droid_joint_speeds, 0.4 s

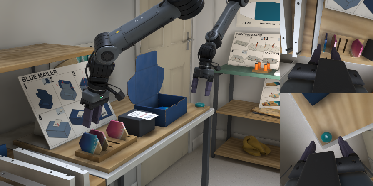R joints -25 46 -48 99 -7 -35 13, 116 -234 94, 12 17 -98, 82 -58 0, 78. L joints 9 48 -25 62 -46 -20 43, 423 493 154, 24 -9 -97, -31 -95 1, 36. Torso joints 756. Base. Camera -61 1681 589, 24 -94 -25, -97 -25 -1

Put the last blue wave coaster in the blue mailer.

[0.00, 0.00, 0.00, 0.00, 0.00, 0.00, 0.00, 0.17, 0.00, 0.01, 0.00, -0.01, 0.01, 0.01, -0.02, 0.65, 0.000, 0.000, 0.000, 0.000]
